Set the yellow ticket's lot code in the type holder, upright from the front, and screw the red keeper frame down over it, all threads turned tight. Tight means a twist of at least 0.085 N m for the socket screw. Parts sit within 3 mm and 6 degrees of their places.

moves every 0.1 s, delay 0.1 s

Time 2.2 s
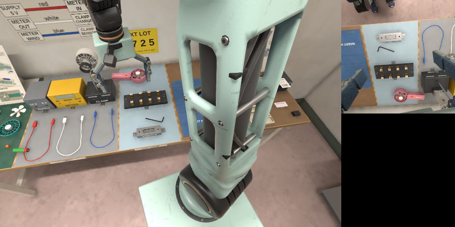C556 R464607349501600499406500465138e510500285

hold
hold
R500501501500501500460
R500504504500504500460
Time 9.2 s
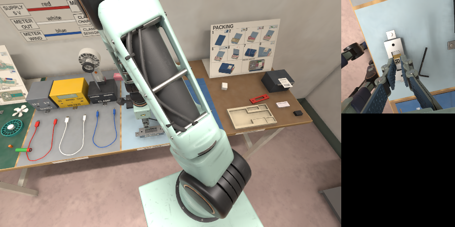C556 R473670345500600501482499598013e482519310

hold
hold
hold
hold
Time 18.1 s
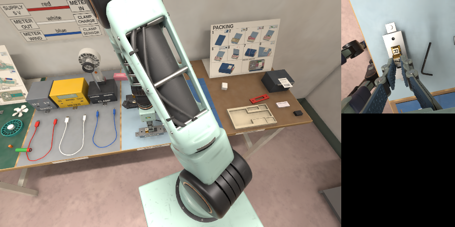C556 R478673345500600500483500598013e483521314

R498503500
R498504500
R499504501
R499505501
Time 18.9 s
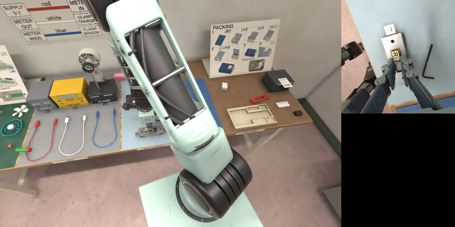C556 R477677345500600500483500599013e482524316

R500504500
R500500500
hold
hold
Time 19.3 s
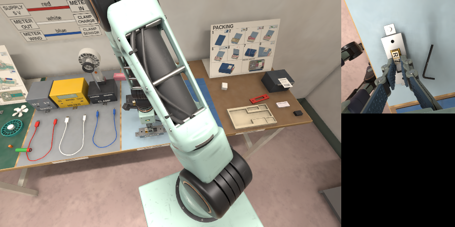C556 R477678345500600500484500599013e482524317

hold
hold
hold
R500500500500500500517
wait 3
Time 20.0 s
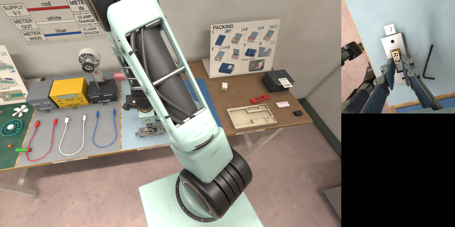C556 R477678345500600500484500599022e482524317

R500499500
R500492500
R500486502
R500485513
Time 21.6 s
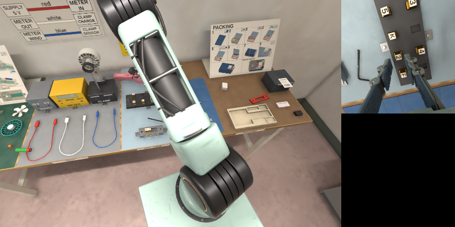C556 R477673392500600499483501599030e482539332

R500500500
hold
R500503501
R500507501
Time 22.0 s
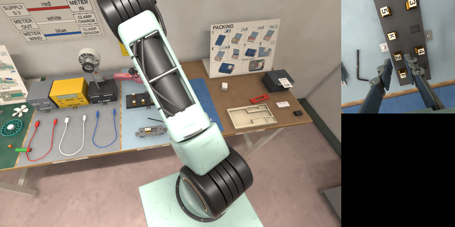C556 R477673392500600500483500598030e482539332

R500511501500500501500
R500513501
R500511500
R499505500
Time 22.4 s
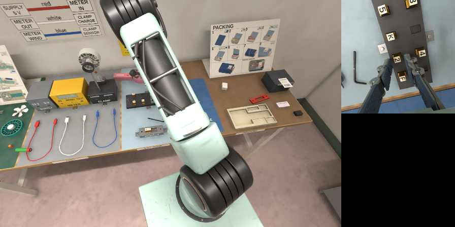C556 R477678393500600500483500598030e482542334

hold
hold
R500500500500500500470
hold
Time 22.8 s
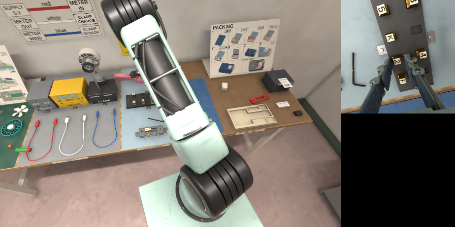C556 R476679393499600500483500598030e482543335

hold
hold
hold
hold
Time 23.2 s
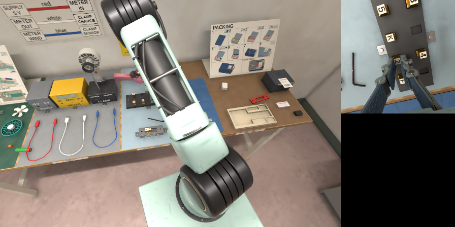C556 R476679393499600500483500598013e482543335

hold
hold
R500495500
R500488499
R500477497
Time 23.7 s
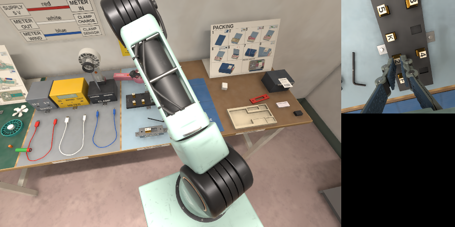C556 R477677393499600500483500598013e482542334

R501470492
R503479474
R505492456
R505499446
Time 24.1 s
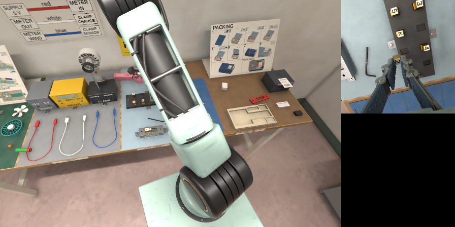C556 R477668385499600501483499598013e483533328

R505501447499500499500
R505502446
R505501448
R504502450
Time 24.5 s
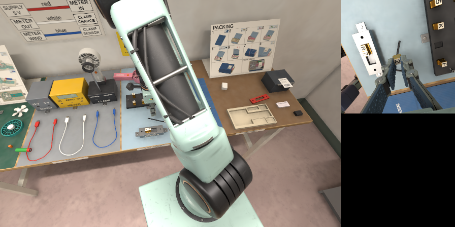C556 R480668361500600501483499598013e485523318

R504504458
R502511474
R501516489
R500512498
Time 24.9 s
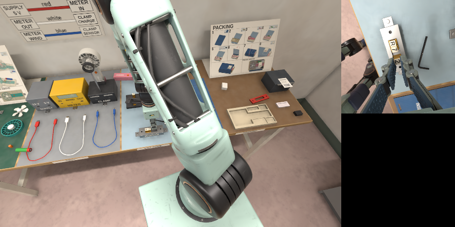C556 R481672346500600500483500598013e486519313

hold
hold
hold
R498501500
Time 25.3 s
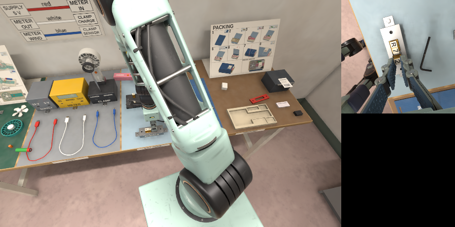C556 R481674346500600500483500598013e485521315

R497502500
R497504500
R499504500
R500505500
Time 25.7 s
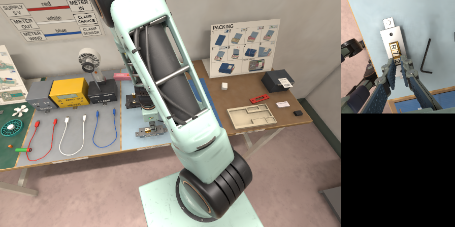C556 R480675346500600500483500598013e484522316

R499505500
R499505500
R500504499
R500504499
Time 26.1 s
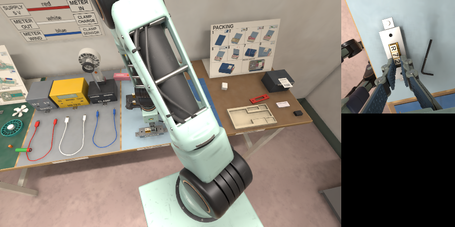C556 R480677346500600500483500598013e484524318

R500504500
R500500500
hold
hold
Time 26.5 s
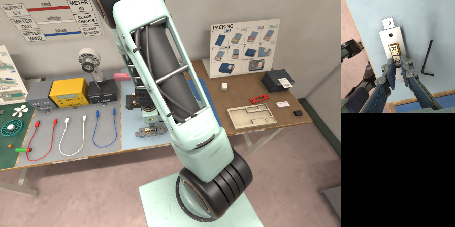C556 R480678346500600500483500598013e484524318

hold
hold
hold
R500500500500500500517
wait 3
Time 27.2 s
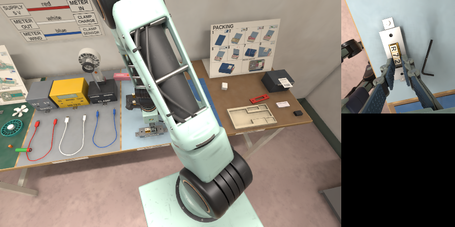C556 R480678346500600500483500598023e484524318

R500498500
R500491500
R498486503
R491486513
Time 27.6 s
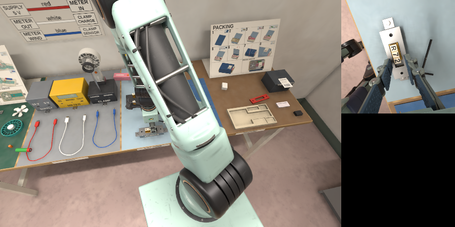C556 R480677346500600500483500598030e484523317

R483490526
R475495538
R471499544
R470500546
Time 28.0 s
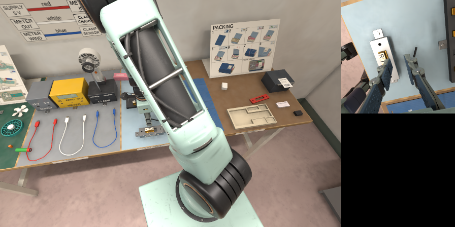C556 R473671356500600500483500598030e480524315

R470500546
R470500547
R470501544
R476504536
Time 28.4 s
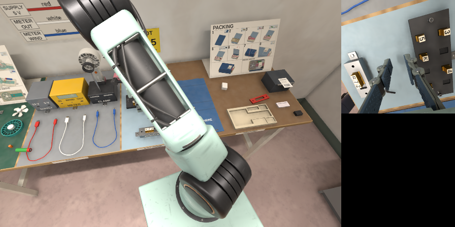C556 R460671376500600499483501598030e472535320

R483505527
R492504514
hold
hold
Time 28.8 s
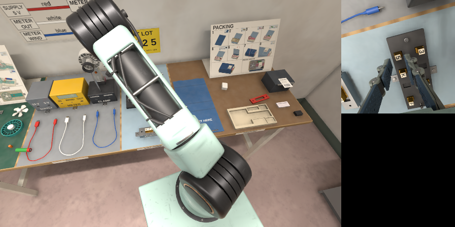C556 R452673388501600499483501598030e469544325

hold
R500505500501499500500
R500509501501498500500
R500513501
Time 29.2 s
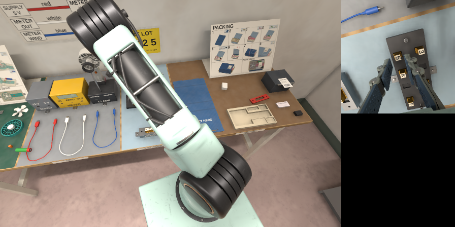C556 R452673388500600500482500598030e469544325

R501513501500499501500
R501509499
R500502500500500500500
hold
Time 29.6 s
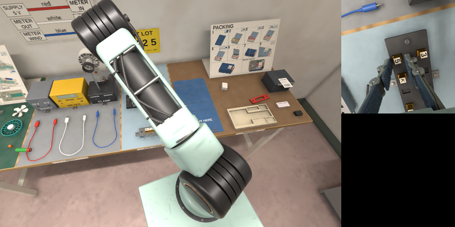C556 R452679388499600500480499598030e469547327

R500500500500500500470
hold
hold
hold
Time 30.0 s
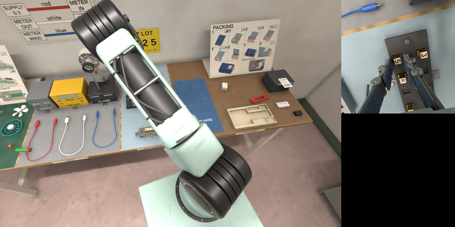C556 R452679388500600500480499598021e469547327

hold
hold
hold
hold
R500495500
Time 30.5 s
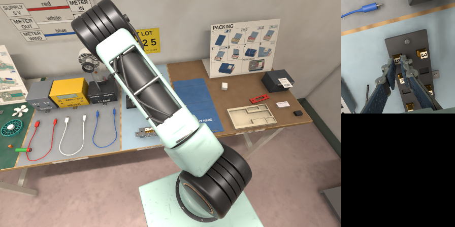C556 R452679388500600500480499598013e469547327

R500489500
R501478498
R504473495
R514479482
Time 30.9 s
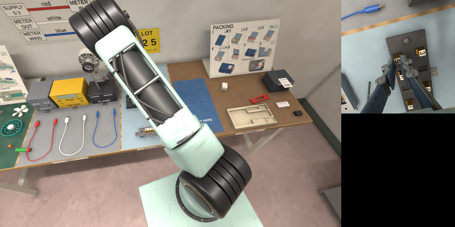C556 R452674388499600501480499598013e470543325

R525491468
R529498462500501500500
R530500461499501499500
R530501461
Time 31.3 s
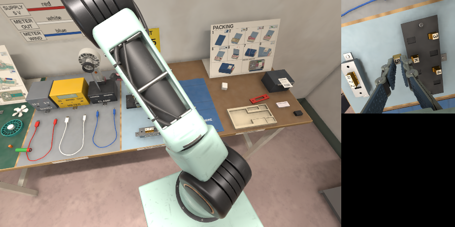C556 R461668376499600501481498598013e475531319

R530501461
R530501461499501500500
R530501462
R527503466
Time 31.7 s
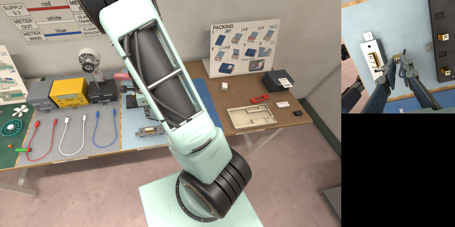C556 R475668359499600501482499598013e482522314

R523505470
R514511482
R505515494499501499500
R501511499
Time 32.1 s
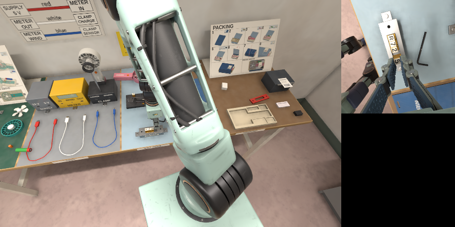C556 R484671347499600501482499598013e488519315

hold
hold
hold
R499500500
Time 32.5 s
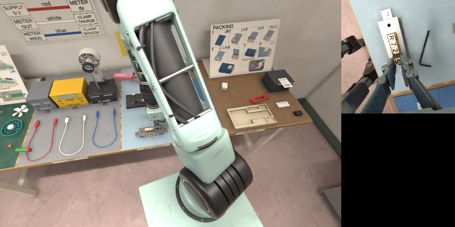C556 R485674346500600500483500599013e487521317

R498501500
R496502500501500500500
R497504500
R499505499
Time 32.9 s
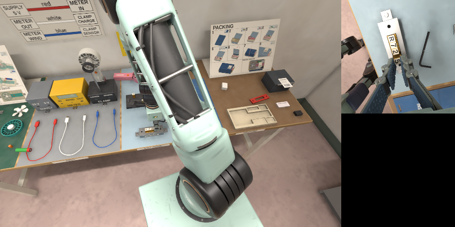C556 R484674346500600500483500599013e486521317

R500505500
R500505500
R500504500
R500504500
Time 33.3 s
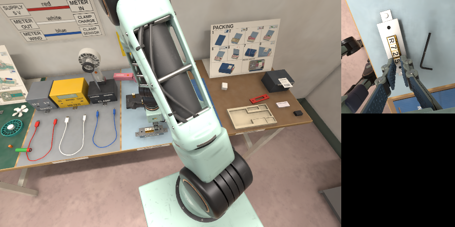C556 R484677346500600501483499599013e486523318

R500504500
R500500500
hold
hold
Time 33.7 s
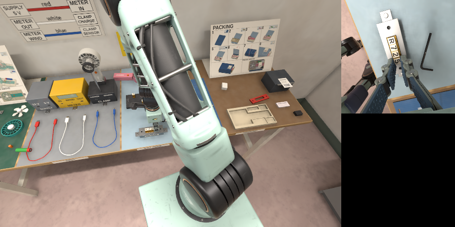C556 R484677346500600501483499599013e486523319

hold
hold
hold
R500500500500500500517
hold
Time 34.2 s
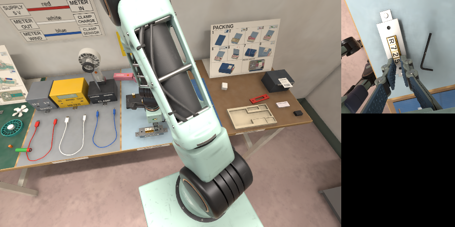C556 R484677346500600501483499599013e486523319

hold
hold
hold
R500494500
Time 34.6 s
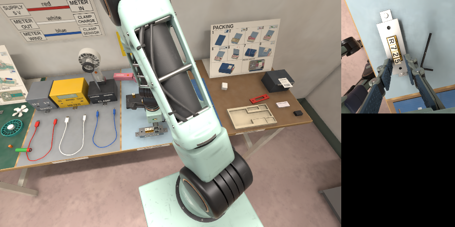C556 R484677346500600501483499599030e486523319

R501486500500499500522
R510482503
R523482508
R535485513500499500500
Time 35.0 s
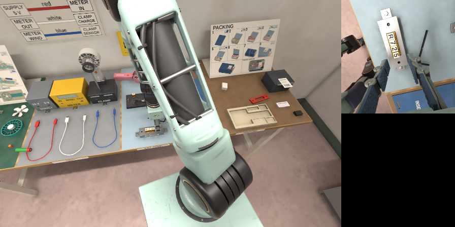C556 R487671347500600501482499598049e488520316

R543487516499498500500
R548487517499498500500
R550486518500498499500
R549487518
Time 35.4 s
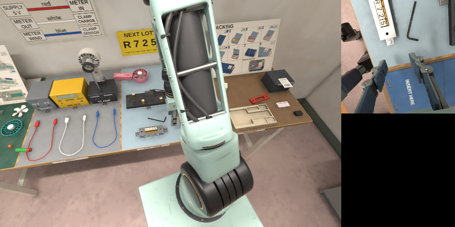C556 R506665354499600500479500598052e500516317

R548488517500498499500
R549488518
R549489517500498500500
R550491518
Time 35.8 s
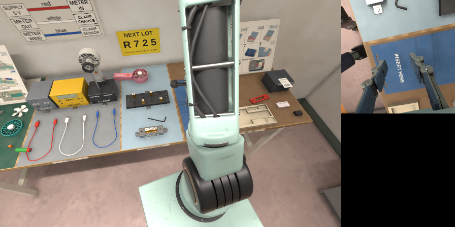C556 R527659362500600500477500597052e511514319

R549493518500499499500
R548494518500498499500
R550495518
R550498517500498499500
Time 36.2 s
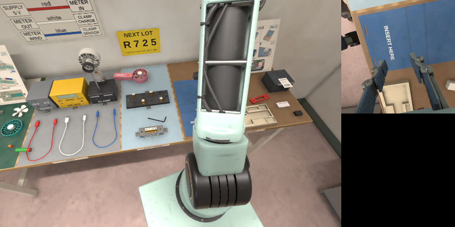C556 R546657369500600500474500597052e522516323

R549500518
R549502518501498500500
R551504518501498500500
R549506517500498499500
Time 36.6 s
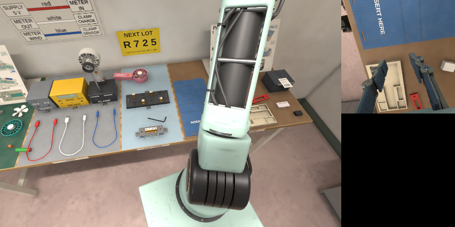C556 R571657378499600500471500596052e533522329

R549507518500498499500
R548509518
R550511517501499499500
R549512517501498499500
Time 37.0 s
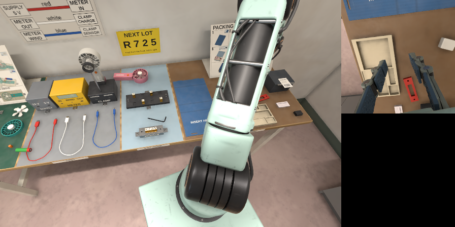C556 R592660386499600499469500595052e545532336

R548512517501498499500
R548512517501498499500
R548512518
R547513518501498500500
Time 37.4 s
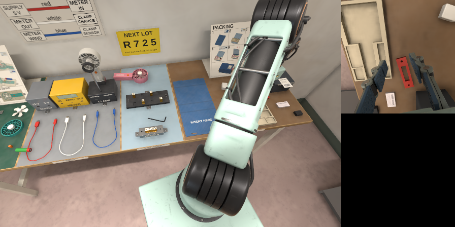C556 R614665394500600499466500594052e559547341

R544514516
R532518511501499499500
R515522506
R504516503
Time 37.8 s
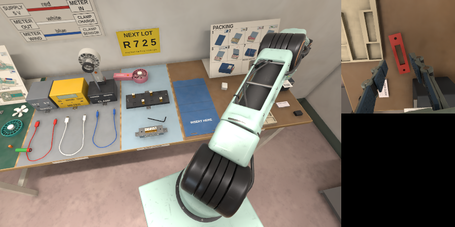C556 R630673399499600499464500593052e572568342

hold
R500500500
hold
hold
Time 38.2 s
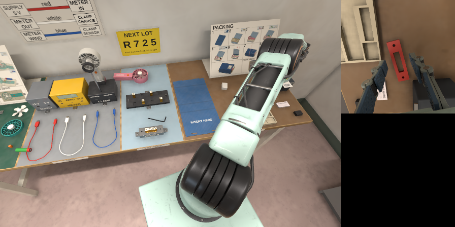C556 R630676400500600500464500593052e573572342

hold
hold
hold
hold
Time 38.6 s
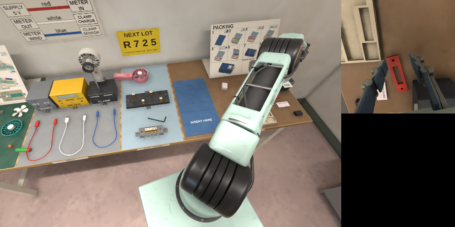C556 R630676400500600500464500593052e573571342

R514500502500499500500
R528500503500498500500
R529502501500498500500
R520501502
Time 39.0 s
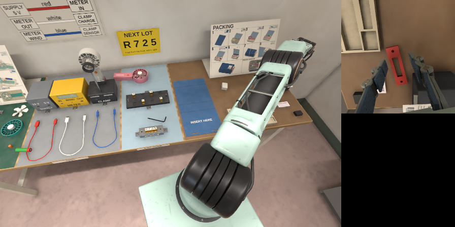C556 R638676401500600500462500593052e577579340

R511500501500499500500e516552484
Re508531490
R500501500
hold
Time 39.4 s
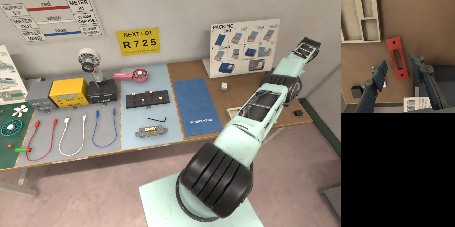C556 R642675401500600500461500592052e583597335

hold
R501504499500501500489
hold
hold
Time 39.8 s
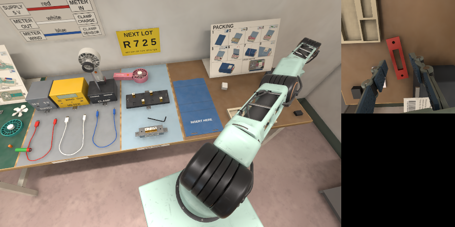C556 R642676401500600500461500592050e584597335

R500500500
hold
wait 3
Re501509496
R499500499 B500499500
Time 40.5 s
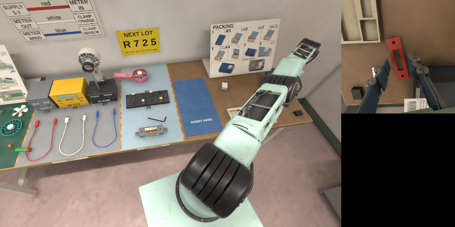C556 R642676401500600500461500592041e584597335

R499501499 B500498500
R498501500 B500497500
R498500500
hold
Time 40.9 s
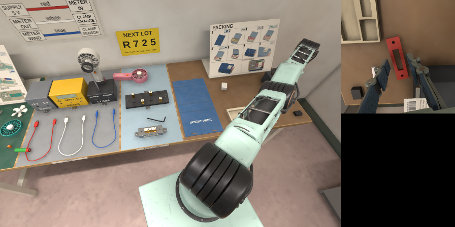C556 R641676401500600500461500592041e584603333

hold
hold
hold
R502507500500501500500e497480509
R503508500e495475509
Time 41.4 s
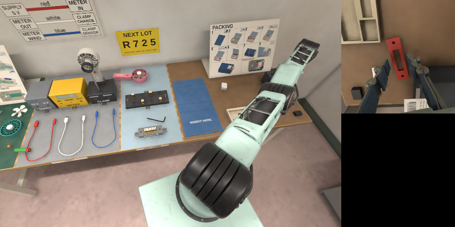C556 R641677400500600500461500592041e585604333

Re498488504
hold
hold
R500501500
